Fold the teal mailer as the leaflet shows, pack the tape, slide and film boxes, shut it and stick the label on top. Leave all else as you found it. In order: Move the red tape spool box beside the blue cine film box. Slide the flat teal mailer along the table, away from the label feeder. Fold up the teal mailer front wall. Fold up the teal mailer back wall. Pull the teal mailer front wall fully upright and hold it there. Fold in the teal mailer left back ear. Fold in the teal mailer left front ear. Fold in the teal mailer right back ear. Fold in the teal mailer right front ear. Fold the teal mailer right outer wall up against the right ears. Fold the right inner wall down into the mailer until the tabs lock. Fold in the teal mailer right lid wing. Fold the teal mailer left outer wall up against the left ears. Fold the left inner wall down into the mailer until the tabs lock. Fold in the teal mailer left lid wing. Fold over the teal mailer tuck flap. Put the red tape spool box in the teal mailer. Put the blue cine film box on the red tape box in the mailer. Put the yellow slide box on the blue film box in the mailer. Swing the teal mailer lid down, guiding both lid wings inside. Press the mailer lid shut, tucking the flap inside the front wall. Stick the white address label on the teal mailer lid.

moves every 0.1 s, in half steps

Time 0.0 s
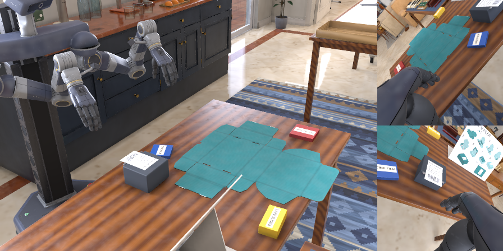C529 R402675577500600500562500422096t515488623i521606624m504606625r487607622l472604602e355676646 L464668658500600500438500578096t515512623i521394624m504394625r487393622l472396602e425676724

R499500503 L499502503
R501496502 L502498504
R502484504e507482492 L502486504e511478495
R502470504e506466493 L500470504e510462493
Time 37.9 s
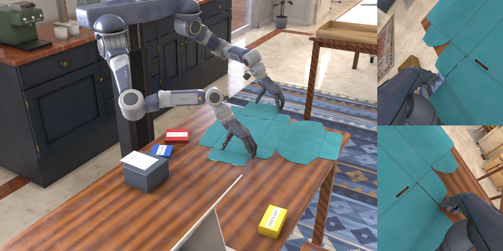C529 R540706572490599492595507470096t515488623i522606624m505607625r487607622l472604602e442660576 L587706670498599513418491556096t515513623i521394624m504394626r488393622l472396602e537665751

R483456554501500493500 L507460442495540504500
R464480591501498487500m499500500e465526505 L502486413493564508500
R456496612502498484500e458540515 L502498398492576510500
R453500615502500484500e464544523 L503500395490580511500
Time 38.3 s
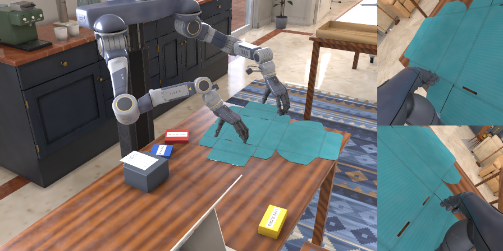C529 R533702592500600493596498471096t515488623i522606624m504607625r487607622l472604602e436665577 L588703651497599510453490588096t515513623i521394624m504394626r488393622l472396602e549658744

R453500615502500484500e471546528 L502502394489580509500
R455500615502498484500e475544533 L503504395489578509500
R456500612502498484500e482542537 L504504397489576509500
R459500609502498486500e487538539 L501506405491570509500
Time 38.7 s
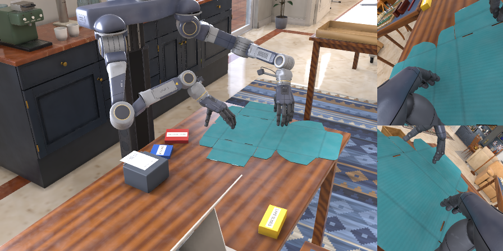C529 R525702617513599494595486472096t515488623i522606624m504607625r487607622l472604602e429675584 L590704629493600505510496599096t515513623i521394624m504394626r488393622l472396602e560653722

R463500593501500488500e492532536 L498524437494546505500
R470500570500500491500e497522528 L498540472496522502500
R483502541 L498540495
R493502514 L498530501
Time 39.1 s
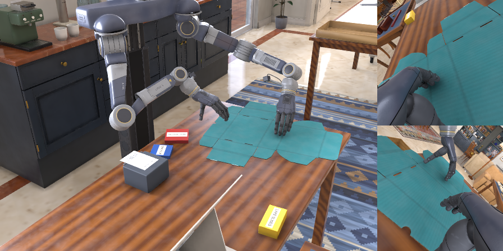C529 R520701630518598494594481472096t515488623i522606624m504607625r487607622l472604602e428681591 L589710622492600504526498597096t515513623i521394624m504394625r488393622l472396602e561654708

R498502501502500499500 L501526502
L499530503
L499530503
L499528503506500499500m498499501
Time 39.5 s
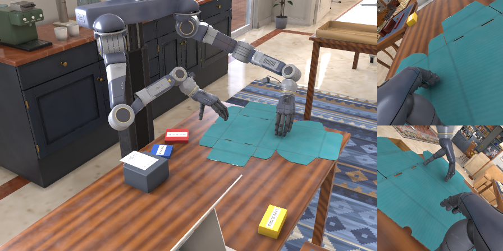C529 R520701630519598495594481471096t515488623i522606624m504607625r487607622l472604602e428681591 L590711622492600500525502597096t515513623i521394624m506395624r488393622l472396602e560655708

hold
Lm497498502
Lt500499500
Lm496497502
R501504497
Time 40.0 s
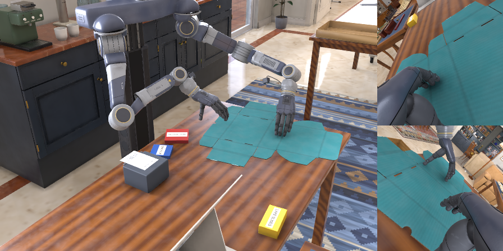C529 R520701630519598495594481471096t515488623i522606624m504607625r487607622l472604602e428681591 L590711622492600499526503597096t515513623i521394624m506395624r488393622l472396602e560656709

R500504496 Lm495497502
Lm495496502
Lt500498501
hold
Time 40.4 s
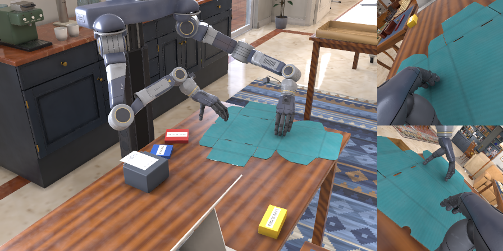C529 R520701629519598495594481471096t515488623i522606624m504607625r487607622l472604602e427681591 L590711622492600499526503596096t515513623i521394624m505395625r488393622l472396602e560656709

Lm495495501
hold
Ri499500500m500496500 Lm494495501
Ri497499500m500476497r500484501l500495502 Lm494494501
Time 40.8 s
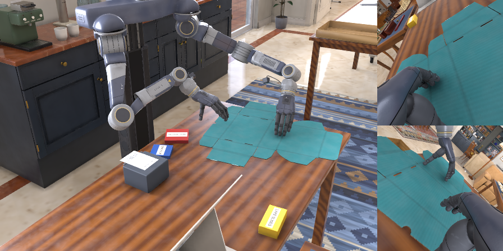C529 R520701629519598495594481471096t515488623i521606624m504603625r487606622l472604602e427681591 L590711622492600499526503596096t515512623i521394624m505395626r488393622l472396602e560656709

Ri495499500m501449480r500456492l502471507
Ri495500500m502446457r502439465l506443491 Lt500499500
Rm502468458r503455448l507443463
Rm501490475l504470455 Lm494493500
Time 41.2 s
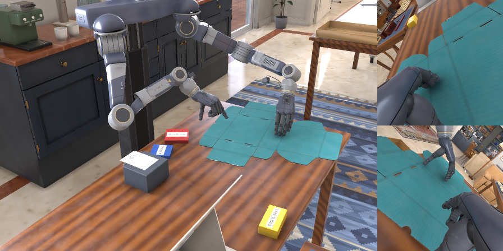C529 R520701629519598495594481471072t515488623i515604624m506545581r490540578l479539580e427681591 L590711622492600499526503596096t515511623i521394624m504395626r488393622l472396602e560656709

Rm501497492l500494469
Rm500499495l500500491 Lt500500499
Rr500501496l501501496
Lm497498500
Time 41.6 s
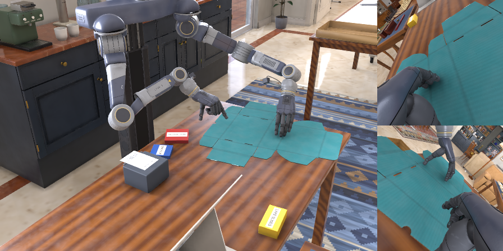C529 R520701629519598495594481471071t515488623i515604624m506543575r490540568l479539561e427681591 L590711622492600499526503597096t516512622i521394624m501388625r488393622l472396602e560656709

Rr500500498l501500498 Lt499498501m498500501
Rr500500499l500500499 Lt499497501m499502501
Lt499495501m500504501
Lt499494501m500505502
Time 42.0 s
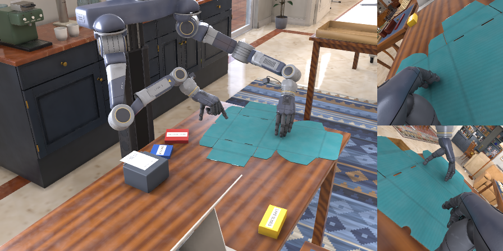C529 R520701629519598495594481471071t515488623i515604624m506543574r490540566l479539559e427681591 L590711622493600500526502597096t516512622i521394624m501388624r488393622l472396602e560656709

Lt499495501m501506502
Lt499497501m501507503
Lm502509503
Lm502509503
Lm502510503
Lm502511503
L494524507m502512503
Lt498496500
Lm502513503
Lm503514504
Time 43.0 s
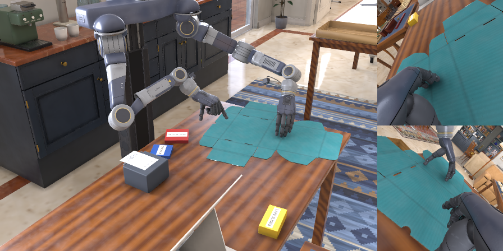C529 R520701629519598495594481471071t515488623i515604624m506543574r490540566l479539559e427681591 L590711621493600500525502597096t515510622i521394624m503389624r488393622l472396602e560656709

Lt499496501m503515504
Lt499497501m503516504
L493528510
L493534510m503517503
L494542511
L494542511t500497501m503517503
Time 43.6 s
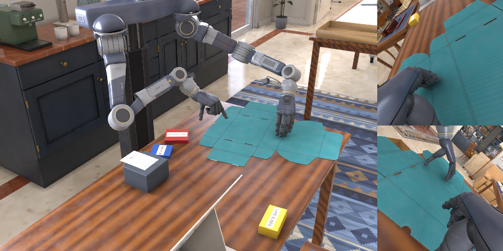C529 R520701629519598495594481471071t515488623i515604624m506543574r490540566l479539559e427681591 L590711621493600499524503597096t515511623i521394624m504391625r488393622l472396602e560656708

hold
L495542513m502517503
Lm502517503
Lt500497500m502517503
R503508501t500504501i500496501 Lm502518503
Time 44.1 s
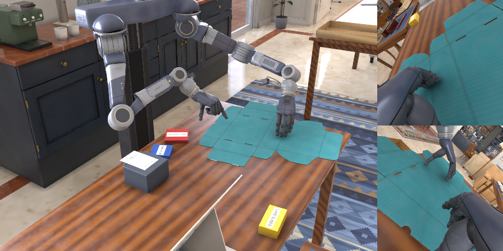C529 R520701629519598495594481471071t515488623i515604624m506543574r490540566l479539559e427681591 L590711621494600498524503597096t515511622i521394624m504392625r488393622l472396602e560656708

R504536505t500512501i500488501
R503564507498498501500t500512501i500488500
R506560504t500511499i500492498 Lm502519504
R507542501500500500500t500510493i500491487e496504502
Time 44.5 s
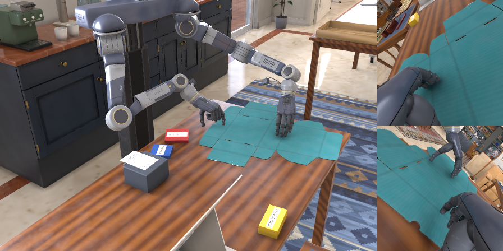C529 R520709630518598495594481472052t514499623i515589624m506543574r490540566l479539559e425682593 L590711621494600498525503597096t515511622i521394624m503391625r488393622l472396602e560656708

R506540499t501513488i500495492
Rt502509494i500497492 Lt500497501m503521503
Rt501505495 Lt501497501
R506514495t502501499 Lm503521503
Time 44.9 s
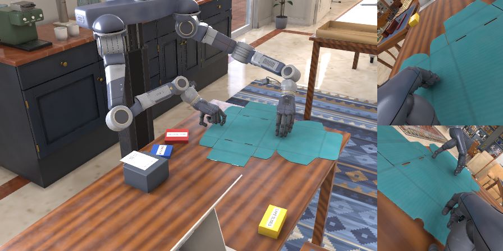C529 R520712630517598495594482472037t515511614i515583614m506543574r490540566l479539559e425682593 L590711621494600498524503597096t515512622i521394624m504392625r488393622l472396602e560656708

Rt500501499i500499499 Lm503521503
Rt499500499
hold
Rt500499501 Lm503522503
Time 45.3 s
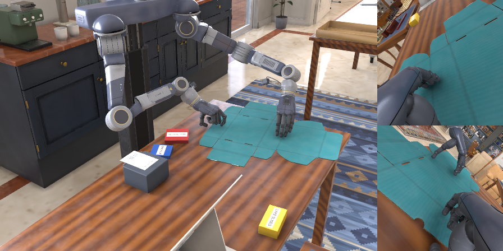C529 R521713630518598495594481472036t514512611i515582613m506543574r490540566l479539559e425683593 L590711621494600498524503597096t515511622i521394624m504392625r488393622l472396602e560656708

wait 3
Rt501499502 Lm502523503
hold
hold
Rt501498502 Lm502524503
hold
R509510496
R515510493
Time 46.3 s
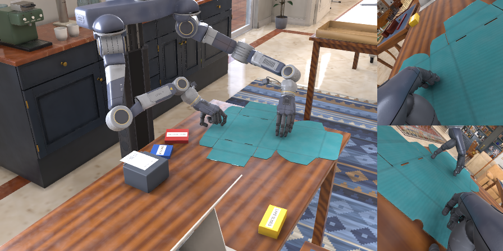C529 R521712630518598495594481472037t515511612i515582613m506543574r490540566l479539559e425683593 L590711621494600498524503597096t515511622i521394624m504392625r488393622l472396602e560656708

R516512493
R518512492t501500502 Lm502525503
R517512490
R517512490
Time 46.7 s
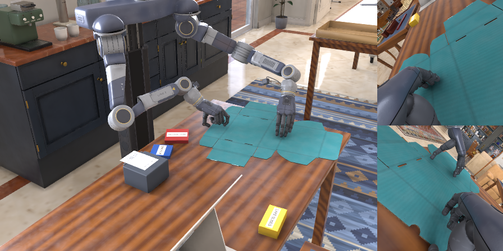C529 R524712629518598495594482472038t515510613i515582613m506543574r490540566l479539559e427682593 L590711621494600498525503597096t515512622i521394624m504392625r488393622l472396602e560656708

Lm503525502
Rt501501501
R506504495498500495500 Lm503526502
R506494495499500492500
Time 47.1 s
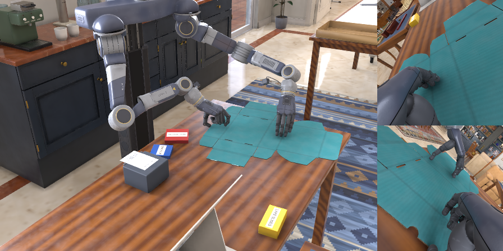C529 R525712628519598494594480473039t516509613i515582613m506543574r490540566l479539559e428682592 L590711621494600498525504597096t515511622i521394624m505398625r488393622l472396602e560656708

R505480496496500486500t500503500
R504468498494500483500 Lm501519503
R505460498494502483500t499505499e491498495 Lm500518503
R507458497494500483500t498506499 Lm500517503
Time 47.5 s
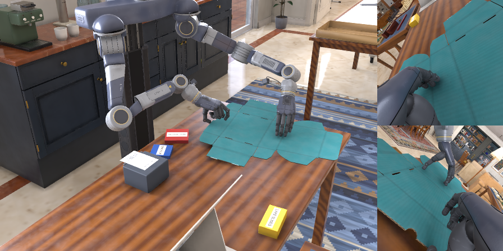C529 R525705628529595491591469473040t516508614i515582613m506543574r490540566l479539559e425682592 L590711621494600498525504597096t515511622i521394624m505398625r488393622l472396602e560656708

R510450493494500481500t498507498 Lm500516503
R516442491495502480500 Lm501515503
R525434487494502483500t499508497 Lt501497501m501514504
R534430483495500485500t499509497e532482483
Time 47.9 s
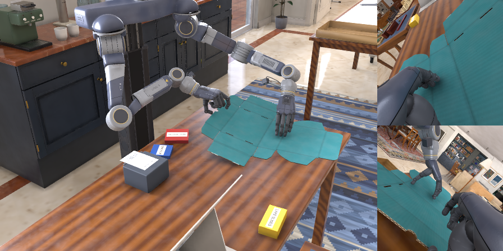C529 R527691627540591488587458474040t515508614i515582613m506543574r490540566l479539559e426682592 L590711621494600497525504597096t514511623i521394624m504398626r488393622l472396602e560656708

R542430477497500488500e544474476 Lm501513503
R549434473496500491500t499509497e553470476 Lm501512503
R557440470t499509497e557464476 Lt502498500
R555442475t500499500e560458477 Lt502497501m501510503
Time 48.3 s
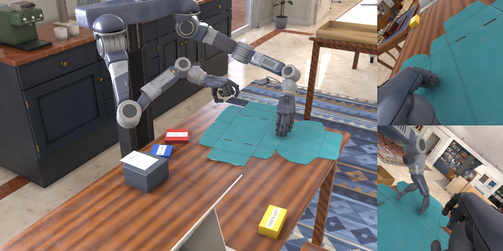C529 R537676622544589487585454475030t514517610i515582613m506543574r490540566l479539559e436675587 L590711621493600497525504597096t516511622i521394624m505398626r488393622l472396602e560657709

R555446477t501495502e557456481
R559452475e553456482 Lm499509502
R560460473e549458487 Lm499508502
R555468475t500499500e540464491 Lt501498500m499507502
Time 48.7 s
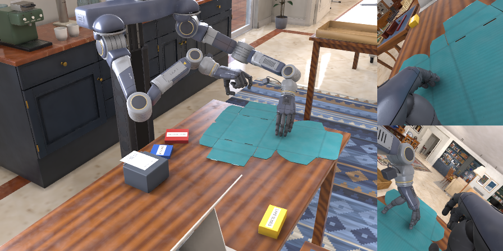C529 R548667618545588487585453475036t515512612i515582613m506543574r490540566l479539559e448666583 L590711621493600498525504597096t515510623i521394624m505398626r488393622l472396602e560656708

R535482484e524476494 Lm499506502
Lt501497501
Lt501498501m499505503
Lm499505503
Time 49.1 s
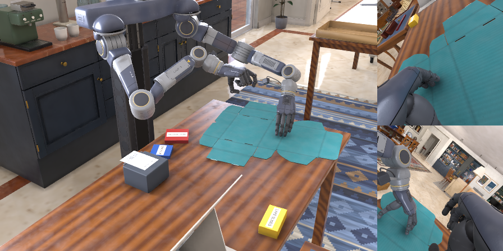C529 R552664616545588487585453475036t515511612i515582613m506543574r490540566l479539559e451663583 L590711621493600498526504597096t515510623i521394624m504397625r488393622l472396602e560656708

Lm499504503
L496544511m499503503
R504506498
Lm499502503
R504506498
Lm499501502
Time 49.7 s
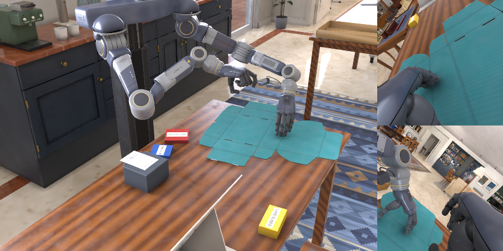C529 R552664616545588487585453475036t515511612i515582613m506543574r490540566l479539559e451664583 L590711621493600498526504597096t515509623i521394624m504396626r488393622l472396602e560656709

Lt502499500
Lm499500502
hold
Lm499499502
hold
Lm498499502
Lm498498502
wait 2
Lm498497501
Lt503500500
hold
Lm498497501
Lm498496501
Lt503499501m498496502
hold
Lm498495502
Lt503500500
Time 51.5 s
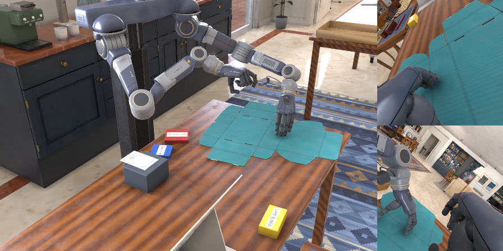C529 R552664616545588487585453475036t515511612i515582613m506543574r490540566l479539559e451664583 L590711622494600499526503597096t515508624i521394624m504395626r488393622l472396602e560656708

Lm498495501
Lt504501499
Lm498494500
Lt504501500
Lt506500501
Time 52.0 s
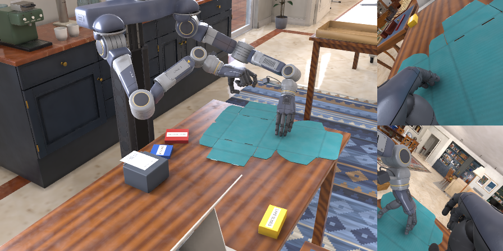C529 R552664616545588487585453475036t515511612i515582613m506543574r490540566l479539559e451664583 L590711622494600499526503597096t515508623i521394624m504395625r488393622l472396602e560656708

hold
Lt505500500
Lm498493501
hold
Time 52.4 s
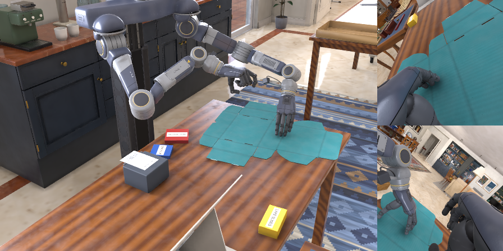C529 R552664616545588487585453475036t515511612i515582613m506543574r490540566l479539559e451664583 L590711622494600499526503596096t516507623i521394624m504395625r488393622l472396602e560656708

hold
R482524508502500504500
R458544519504500509500 Lt504501500m498493500
R439560525506502513500
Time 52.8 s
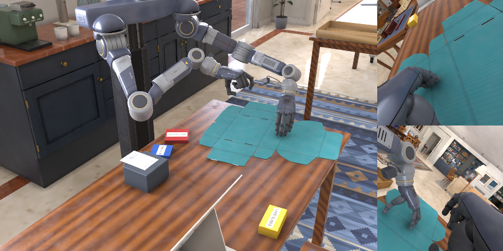C529 R548668618543590488586456475036t515511612i515582613m506543574r490540566l479539559e448667584 L590711622494600499526503597096t516507623i521394624m504394625r488393622l472396602e560656708

R428570530505502515500e459536512 Lm498492500
R424576532505500515500e453536513 Lt505501500
R425576534505500515500e449538519
R425576534506500517500e449536523
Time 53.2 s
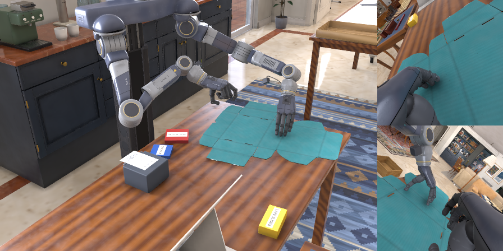C529 R531684626533594491590466473036t515511612i515582613m506543574r490540566l479539559e437676587 L590711622494600499526503597096t515507623i521394624m504394625r488393622l472396602e560656708

R431576531504500518500e448532521 Lm497492500
R452586520503500516500e454526519
R475592509504500514500e463518515
R499588498503500512500e478510510
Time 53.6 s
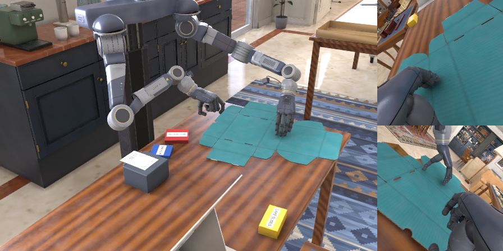C529 R519701631523597493593476472036t515511612i515582613m506543574r490540566l479539559e426682592 L590711622494600499526503597096t515507623i521394624m504394625r488393622l472396602e560656708

R514578492504500509500e492504506 Lm498492500
R516558491
R513538494 Lm498492500
R513520494
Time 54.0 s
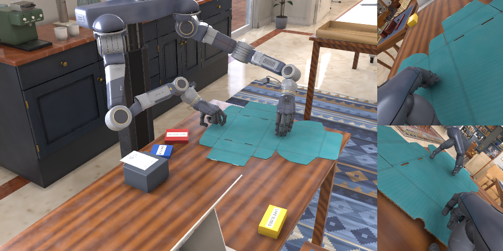C529 R521713630519598495594480472036t515512611i515582613m506543574r490540566l479539559e424683593 L590711622494600499526503597096t518509623i521394624m504393625r488393622l472396602e560656708

R516512491 Lt502500500
R520512486 Lt501499500
R522512486t501499502
R521512488t501498502 Lt500499500
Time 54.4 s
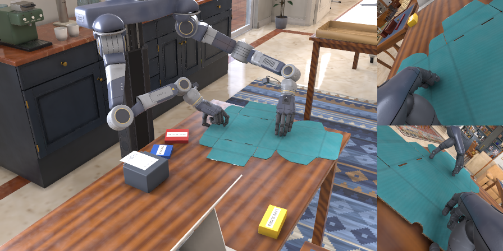C529 R524713629518598495594481472036t515512611i515582613m506543574r490540566l479539559e427682593 L590711622494600499526503597096t518509623i521394624m503393625r488393622l472396602e560656709

R519512489 Lm499493501
R517514488 Lt500499500
R515512489t501502502 Lt500499500
R513506490498500496500 Lm500494501
